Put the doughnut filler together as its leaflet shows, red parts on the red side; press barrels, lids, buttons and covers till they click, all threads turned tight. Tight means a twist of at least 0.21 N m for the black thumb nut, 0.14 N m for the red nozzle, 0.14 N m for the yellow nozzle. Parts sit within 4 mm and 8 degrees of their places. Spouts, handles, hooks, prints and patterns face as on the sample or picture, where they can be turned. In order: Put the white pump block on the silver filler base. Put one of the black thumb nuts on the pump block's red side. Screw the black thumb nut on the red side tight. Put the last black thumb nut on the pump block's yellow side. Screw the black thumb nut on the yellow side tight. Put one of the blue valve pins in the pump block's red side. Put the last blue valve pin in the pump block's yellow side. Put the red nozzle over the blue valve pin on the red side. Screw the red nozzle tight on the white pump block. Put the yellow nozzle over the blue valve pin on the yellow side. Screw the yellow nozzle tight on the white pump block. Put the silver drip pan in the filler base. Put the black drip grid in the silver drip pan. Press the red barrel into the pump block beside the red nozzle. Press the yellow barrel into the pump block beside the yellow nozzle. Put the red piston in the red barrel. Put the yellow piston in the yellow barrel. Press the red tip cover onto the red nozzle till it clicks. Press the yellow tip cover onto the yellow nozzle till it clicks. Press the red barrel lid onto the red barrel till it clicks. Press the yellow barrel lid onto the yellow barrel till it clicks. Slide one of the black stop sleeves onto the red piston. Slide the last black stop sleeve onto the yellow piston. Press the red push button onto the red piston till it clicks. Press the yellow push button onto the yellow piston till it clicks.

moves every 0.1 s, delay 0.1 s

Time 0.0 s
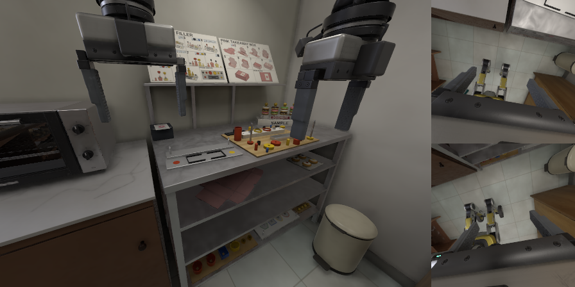C522 R545518309500600500592500540110e598483264 L470512313500600500592500540110e443477249 E476522

hold
R500498500 L500498500
R500494500e500495500 L500494500e500495500
R500489500e500489500 L500490500e500488500
R500485500e501483500 L500485500e500482500
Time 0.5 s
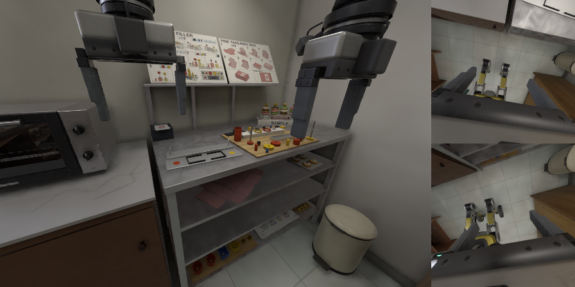C522 R545518309500600500592500540110e598483264 L470512313500600500592500540110e443477249 E476522

R500480500e500480500 L500480500e500480500
R500475500e499478500 L500475500e501480501
R500475500e498478500 L500474500e502480501
R500478500e499479500 L500478500e501480501
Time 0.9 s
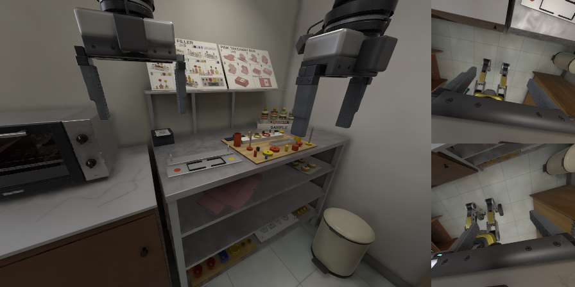C522 R545517309500600500592500540110e598483264 L470510313500600500592500540110e444477249 E476522

R500480500e500480500 L500480500e500480500
R500480500e500480500 L500480500e500480500
R500480500e500480500 L500479500e500480500
R500481500e500480500 L500481500e500480500
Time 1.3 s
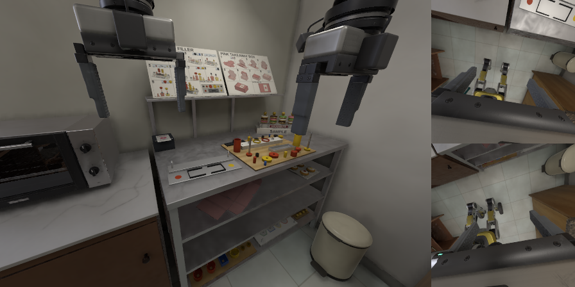C522 R545516309500600500592500540110e597483264 L470510313500600500592500540110e444477249 E476522

R500480500e500480500 L500481500e500480500
R500481500e500480500 L500481500e499480500
R500480500e500480500 L500480500e500480500
R500481500e501481500 L500481500e500480500
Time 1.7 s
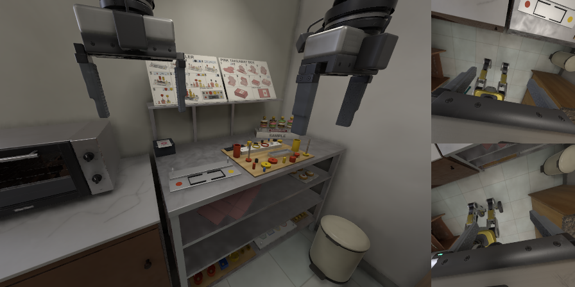C522 R545516309500600500592500540110e597483264 L470510313500600500592500540110e444477249 E476522

R500481500e500480500 L500481500e500480500
R500481500e500480500 L500480500e500480500
R500480500e500480500 L500479500e500480500
R500479500e500480500 L500480500e500480500
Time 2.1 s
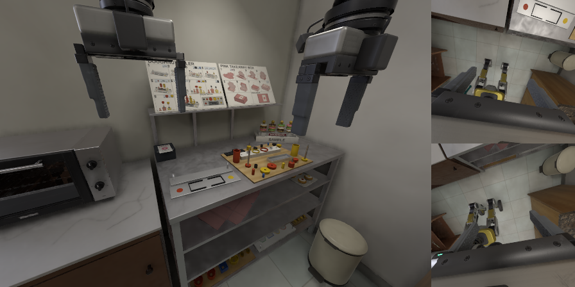C522 R545517309500600500592500540110e597483264 L470510313500600500592500540110e444477249 E476522

R500480500e500480500 L500481500e500480500
R500481500e500480500 L500481500e500480500
R500482500e501480500 L500481500e500480500
R500484500e502481500 L500484500e498479499
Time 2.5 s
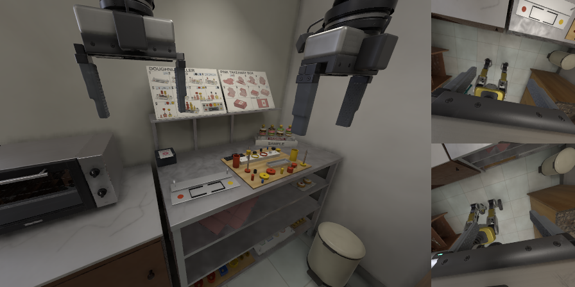C522 R545517309500600500592500540110e597483264 L470511313500600500592500540110e444477249 E476522

R500489500e502485501 L500488500e498482499
R500494500e501492500 L500494500e499490499
hold
hold
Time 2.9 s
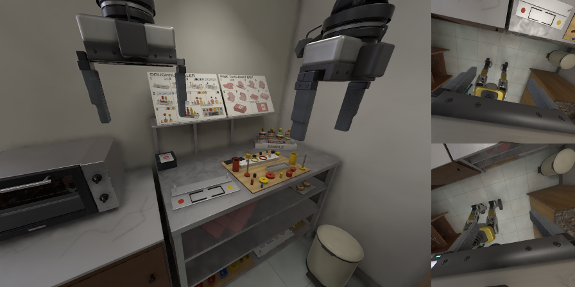C522 R546519309500600500592500540110e598483264 L470512313500600500592500540110e443476249 E476522

hold
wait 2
B500500497
B500500490
B500500480
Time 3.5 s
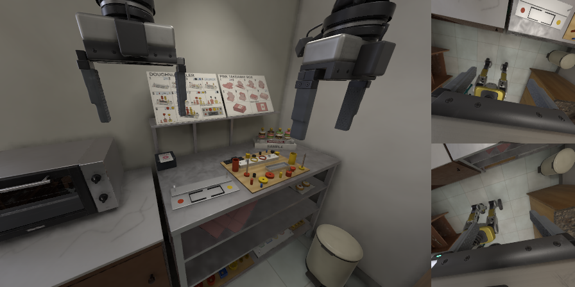C522 R546518309500600500592500540110e598483264 L470512313500600500592500540110e443476249 E476522

R501500500 B500500470
B500500461
L501500500 B500500453
B500500445
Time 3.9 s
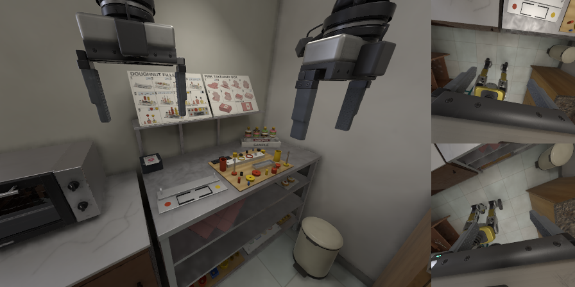C522 R546518309500600500592500540110e598483264 L470512313500600500592500540110e443476249 E476522

B500500437
R501500500 L501499500 B500500432
B500500427
B500500424
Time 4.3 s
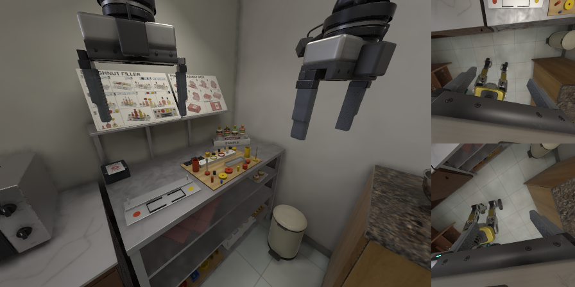C522 R546518309500600500592500540110e598483264 L470512313500600500592500540110e443477249 E476522

R500499499 L500500500 B500500422
B500500421
B500500421
R500500500 L500500500 B500500422
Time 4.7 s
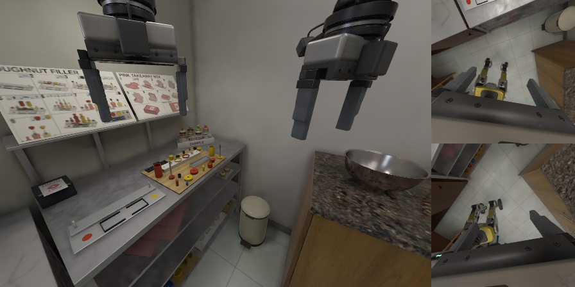C522 R546518309500600500592500540110e598483264 L470512313500600500592500540110e443477249 E476522

B500500426
B500500430
B500500435
B500500441
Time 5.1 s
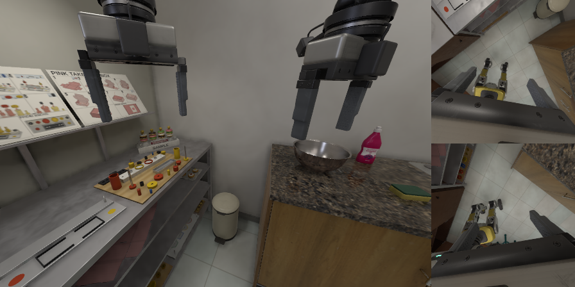C522 R546518309500600500592500540110e598483264 L470512313500600500592500540110e443477249 E476522

B500500449
B500500457
R499500500 L499500500 B500500466
B500500475
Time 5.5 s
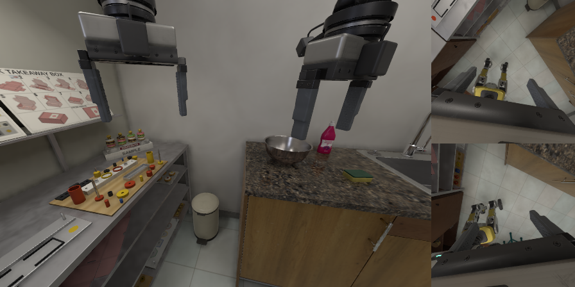C522 R546518309500600500592500540110e598483264 L470512313500600500592500540110e443477249 E476522

B500500485
R499500501 L499500499
B506500500
B515500501
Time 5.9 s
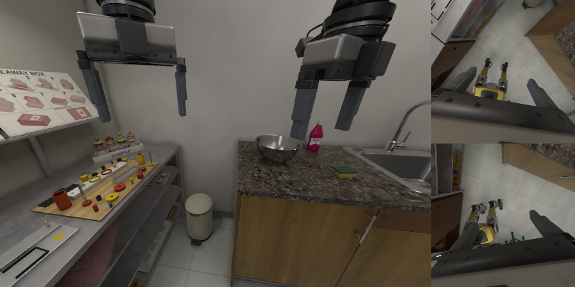C522 R545518309500600500592500540110e598483265 L470512313500600500592500540110e443476249 E476522

B526500500
B535500499
L499501502 B544500499
B551500500
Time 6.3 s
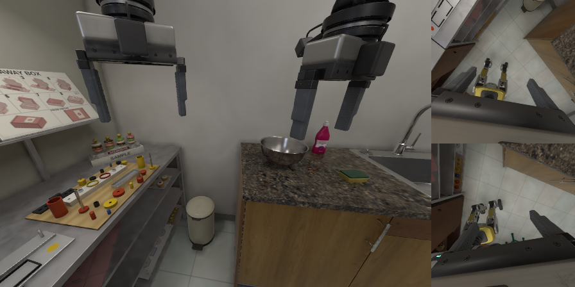C522 R546518309500600500592500540110e598483264 L470512313500600500592500540110e443476249 E476522

B557500500
B561500500
B565500500
B567500500
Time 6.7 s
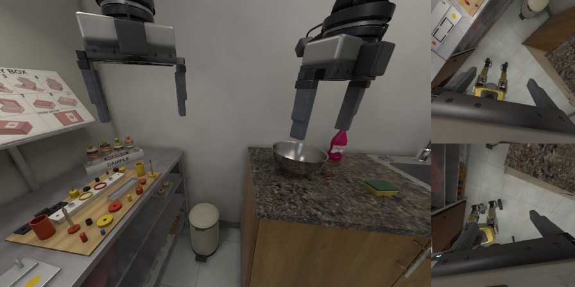C522 R546518309500600500592500540110e598483264 L470512313500600500592500540110e443476249 E476522

B567500500
B566500500
B563500500
B559500500
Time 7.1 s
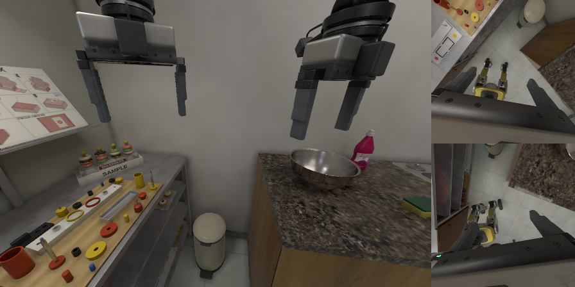C522 R546518309500600500592500540110e598483264 L470512313500600500592500540110e443476249 E476522

B553500500
B546500500
B538500500
B529500500
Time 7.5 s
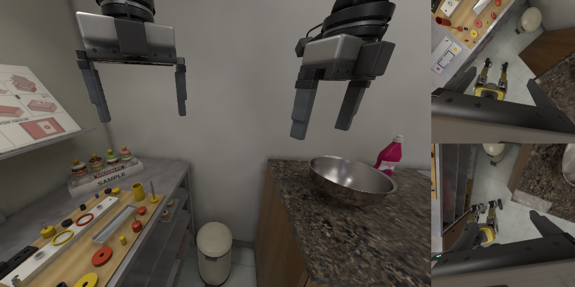C522 R546518309500600500592500540110e598483264 L470512313500600500592500540110e443476248 E476522

B520500500
B510500500
hold
hold
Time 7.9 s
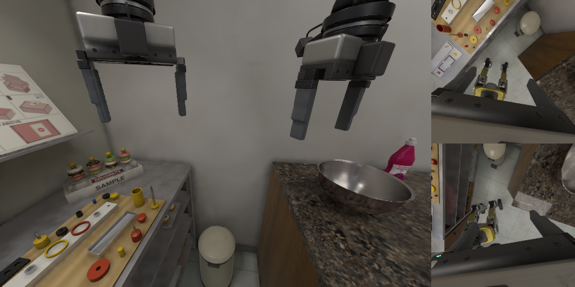C522 R546518309500600500592500540110e598483264 L470512313500600500592500540110e443476249 E476522

B500500501
B501500504
B501500510
B501500518
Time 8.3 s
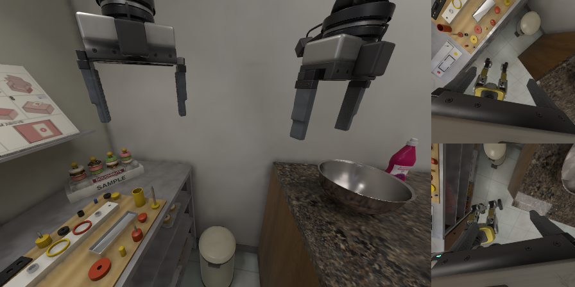C522 R546518309500600500592500540110e598483264 L470512313500600500592500540110e443476249 E476522

B501500526
L499500500 B501500532
R499500501 B501500539
B501500545
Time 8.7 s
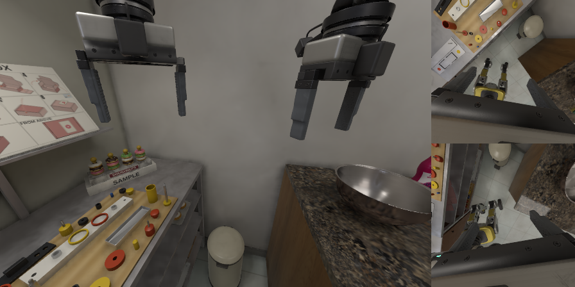C522 R545518309500600500592500540110e598483264 L470512313500600500592500540110e443476249 E476522

B500500551
B500500556
B501500562
R499500500 L499500500 B501500567
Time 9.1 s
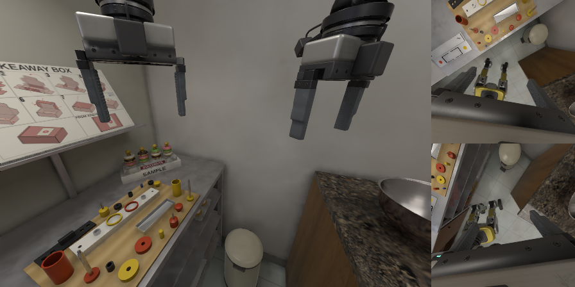C522 R545518310500600500592500540110e598483264 L470512313500600500592500540110e443476249 E476522

B501500570
B501500574
B501500577
B501500580
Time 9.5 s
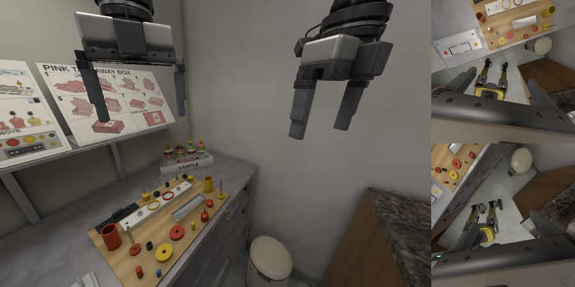C522 R545518310500600500592500540110e598483264 L469512313500600500592500540110e443476249 E476522

B501500581
B501500582
B501500583
B501500583
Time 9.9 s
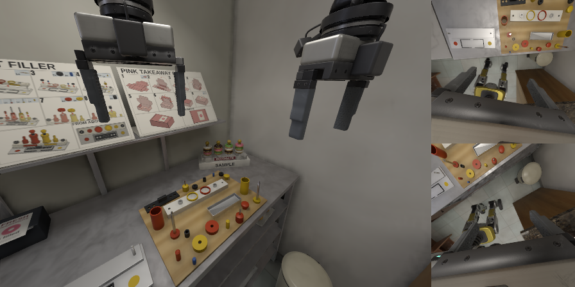C522 R545518310500600500592500540110e598483264 L470512313500600500592500540110e443476249 E476522

B501500582
B501500581
B501500579
B501500577
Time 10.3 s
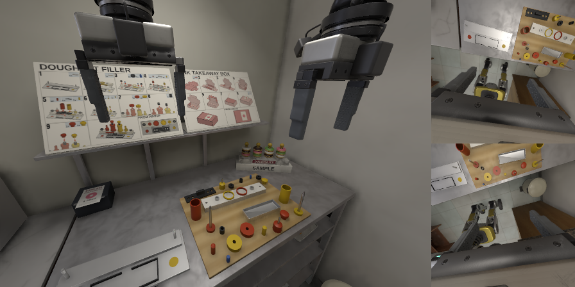C522 R545518310500600500592500540110e598483264 L470512313500600500592500540110e443476249 E476522

B501500573
B501500569
B501500565
B501500561
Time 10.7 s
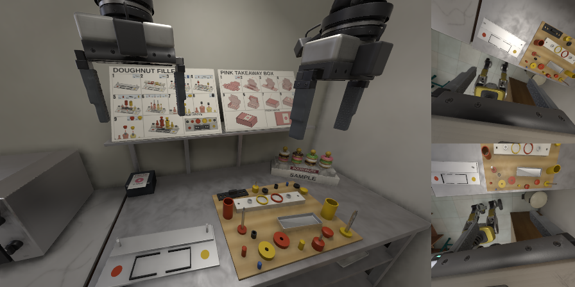C522 R545518310500600500592500540110e598483264 L470512313500600500592500540110e443476249 E476522

B501500555
B501500550
R501500500 B501500544
B500500537
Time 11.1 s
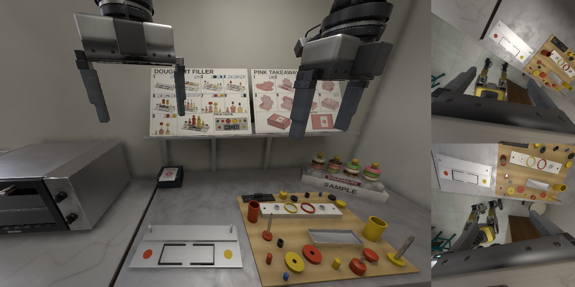C522 R545518310500600500592500540110e598483264 L470512313500600500592500540110e443476249 E476522

L501500500 B500500530
R501500499 B500500523
B501500517
L501500500 B501500510
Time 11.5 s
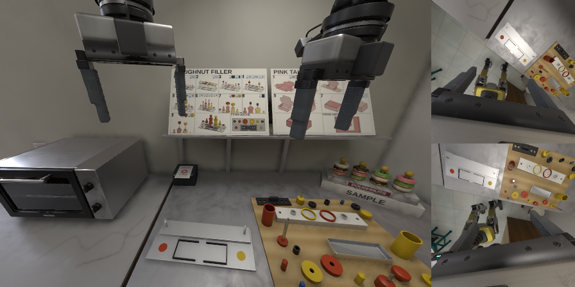C522 R545518309500600500592500540110e598483264 L470512313500600500592500540110e443476249 E476522

hold
hold
hold
hold
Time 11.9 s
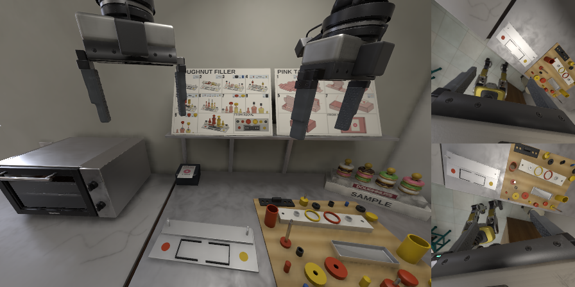C522 R545518309500600500592500540110e598483264 L470512313500600500592500540110e443476249 E476522

R500500500
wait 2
E495505
E478523
E456545
E445556
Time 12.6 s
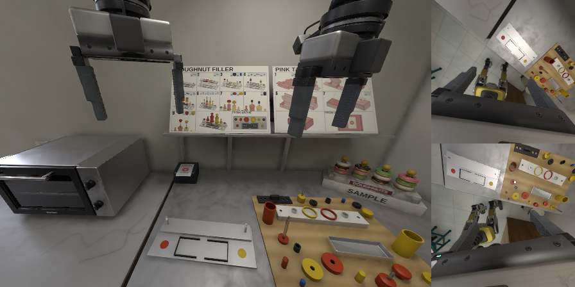C525 R541517312500600500589500545110e596482269 L466511311500600500589500545110e442475246 E473525

E455546
hold
hold
hold
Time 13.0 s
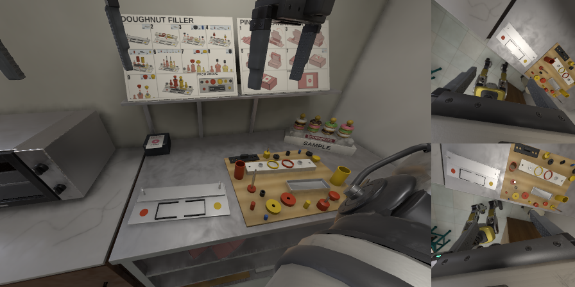C536 R526513319500600500580500560110e587478287 L451507305500600500580500560110e440471237 E463536

hold
hold
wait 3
R501500501500502500500
R502500503500505501500
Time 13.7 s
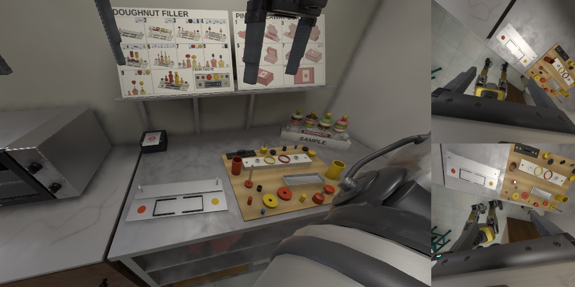C536 R525513320500600500580500560110e587478288 L451507305500600500580500561110e440471237 E462536

R503500505501507501500
R505500506501510502500
R506501507500513502500
R507501509500515503500e506506501
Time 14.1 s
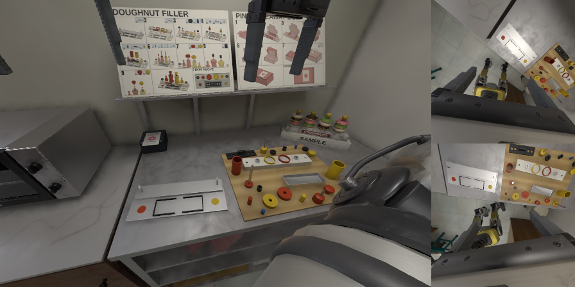C536 R527513322497600501588502547110e588479287 L451507305500600500580500561110e440471237 E462536

R509502511501518503500e508508501
R511502512500521503500e508507500
R512503513500523504500e508507499
R513504514500526504500e509508499
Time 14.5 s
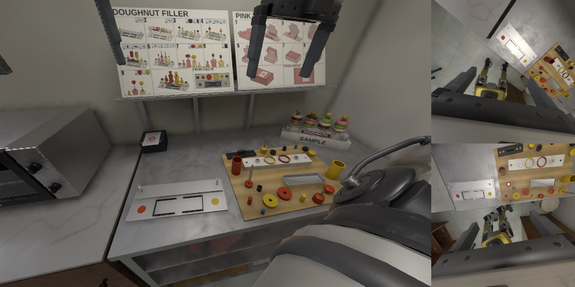C536 R532514328493600503598507518110e592482287 L451507305500600500580500561110e440471237 E462536

R514505515499528504500e509509499
R516505516498530505500e509510499
R517506517498531505500e511512499
R518508518498533505500e511512500
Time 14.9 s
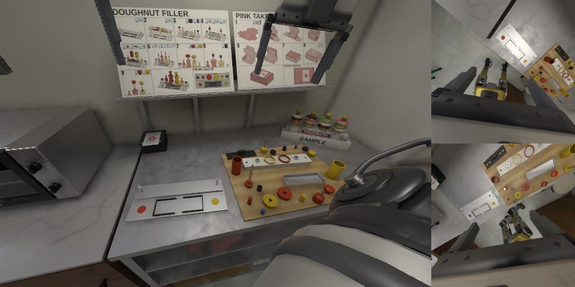C536 R539516334487599505595514473110e596487287 L451507305500600500580500561110e440471237 E462536

R519510518497535505500e511513500
R520512518495537506500e510514500
R521514518495538506500e510515500
R521516518494538505500e510516501
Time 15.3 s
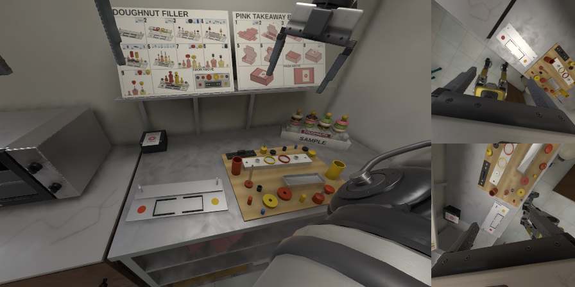C536 R547522342482598507565518426110e601493287 L451507305500600500580500561110e440471236 E462536

R520518518493539506500e509516502
R520520517493540506500e509517502
R520522517492541505500e509517503
R519523516491541505500e508517504
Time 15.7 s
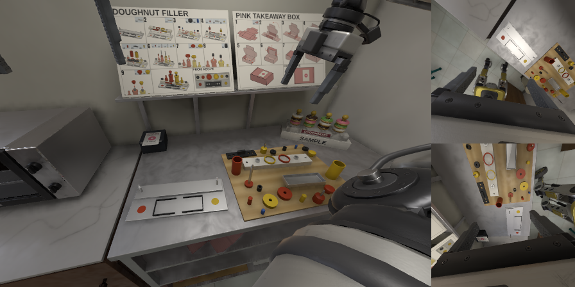C536 R556530350477597508509511401110e605500288 L451507305500600500580500561110e440471237 E462536

R518525516490541505500e507518504
R517527515490541504500e505517505
R515529514490541503500e505518505
R514530513489541503500e504518506
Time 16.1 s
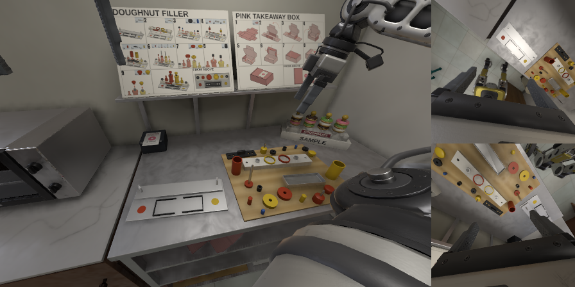C536 R564542357476597508449495414110e608508290 L451507305500600500580500561110e440471236 E462536

R512530513489540503500e503518507
R510530512489539502500e502517508
R509531511489538501500e501516508
R508531510490537501500e501517507
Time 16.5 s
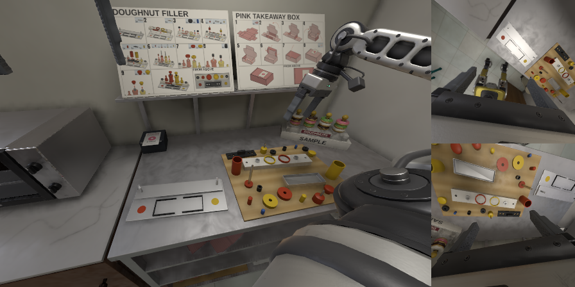C536 R568556362477597506411481460110e608516293 L451507305500600500580500561110e440471236 E462536

R506530510490537500500e500516508
R505529509491536499500e499514508
R504529508491534499500e498514509
R502528507492533498500e497513510
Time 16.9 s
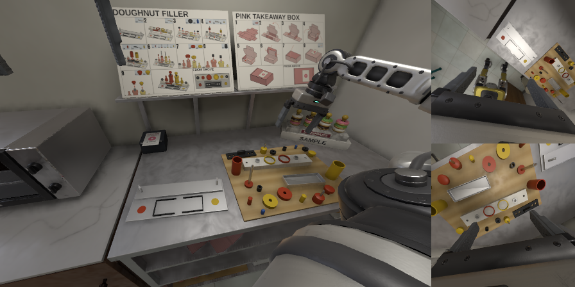C536 R571569366479598503403479515110e608523297 L451507305500600500580500561110e440471237 E462536

R501526507492532497500e497510508
R501525506493530497500e496510510
R501523506494529497500e496509509
R500522506495527497500e496509509
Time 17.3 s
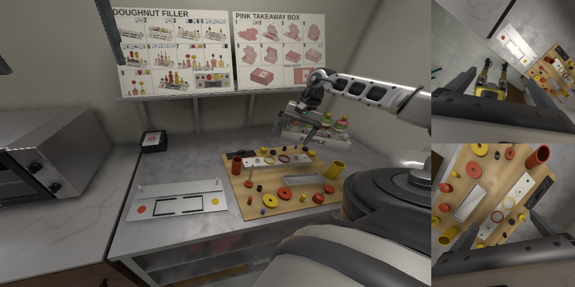C536 R571580369485599501420487559110e606527301 L451507305500600500580500561110e440471236 E462536

R500520505496526496500e496508508
R500518505497524496500e497507507
R500517505497522496500e496505507
R500515505498521496500e495503508
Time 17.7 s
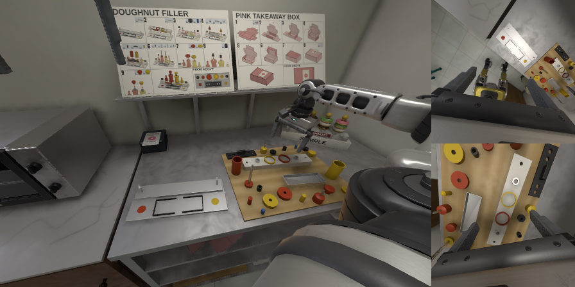C536 R571589371491600500446495584110e604530305 L451507305500600500580500561110e440471237 E462536

R499513504498519497500e497503506
R500512503499517497500e497504505
R500510503499515497500e497503505
R500508503499514497500e496502506
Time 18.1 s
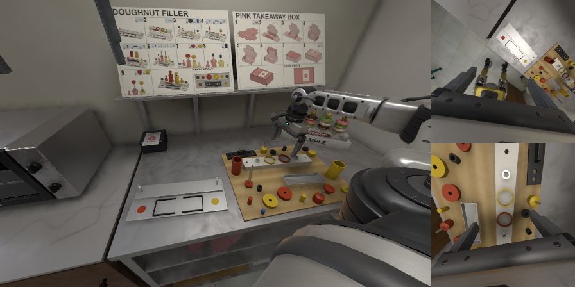C536 R571594373495600500470499595110e603531307 L451507305500600500580500561110e440471237 E462536

R500507503500512497500e497502505
R500506502500509498500e498502504
R500505502500507498500e498501503
R500503502500506499500e498501502
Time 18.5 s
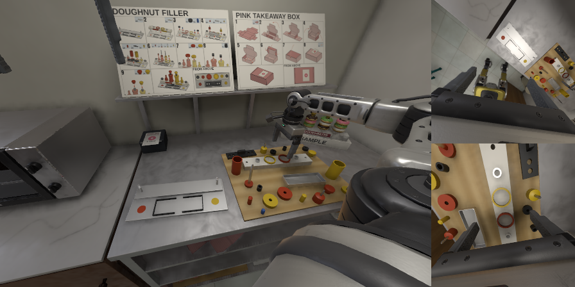C536 R571596374499600500485500599110e602532309 L451506305500600500580500561110e440471237 E462536

R500502501500504499500
hold
R500501500500501500500
hold
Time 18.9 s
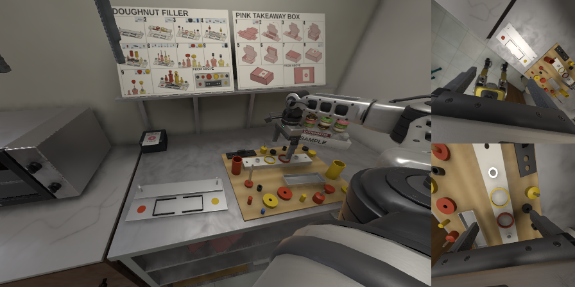C536 R571597374500600500489500599110e601532309 L451506305500600500580500561110e440471237 E462536

R500500500500500500500
hold
R500502500500500500460
R500509500
R500516500
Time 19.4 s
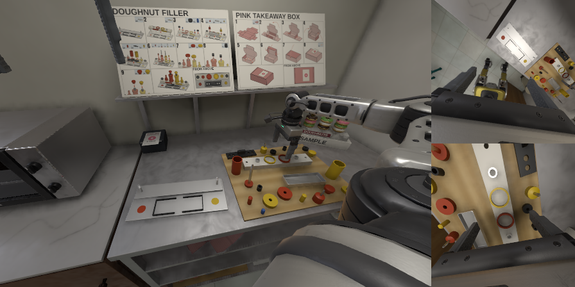C536 R571599374500600500490500599077e601532310 L451506305500600500580500561110e440471237 E462536

R500520499
R499521499
R499521500
R500521500
